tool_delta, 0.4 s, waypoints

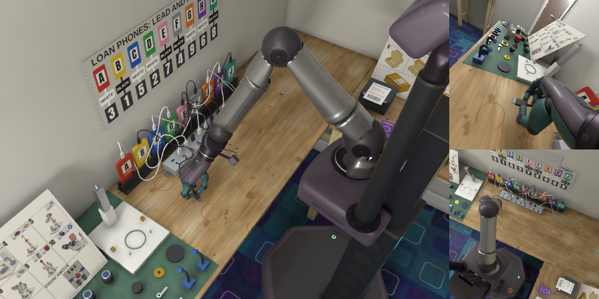R -95 1098 739, -2 99 -16, -79 -11 -61, 4, tips 18 33 106, 18 60 108, 6 45 64, -10 42 58, -22 41 52. Base. Camera 1168, 0 76 65, 100 0 0

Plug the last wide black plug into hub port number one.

R429489472498443470496t500502499i501496498m500500500r500500500l500500500
